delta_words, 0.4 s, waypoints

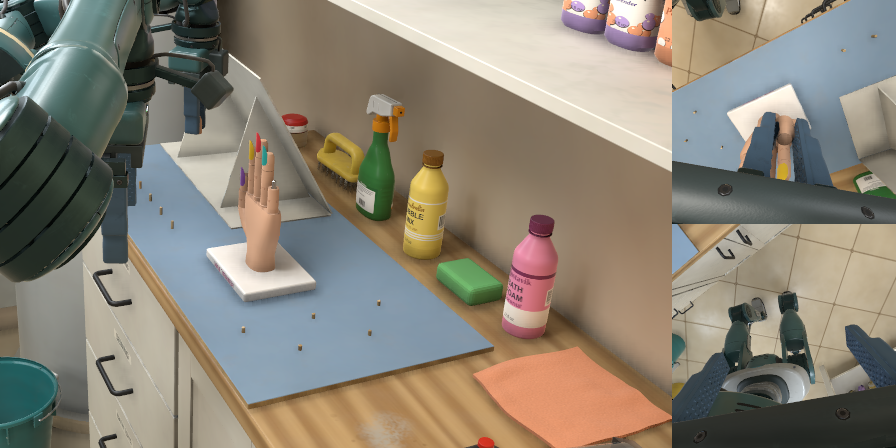R -168 386 806, 0 100 0, 13 0 -99, 110. L -174 492 1378, 0 100 0, 19 0 98, 18. Base. Camera 735, 3 42 91, 100 -7 0

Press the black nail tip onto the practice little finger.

R right 0 L right 71 up 26 near 41 cw 31 close 18 B500500500
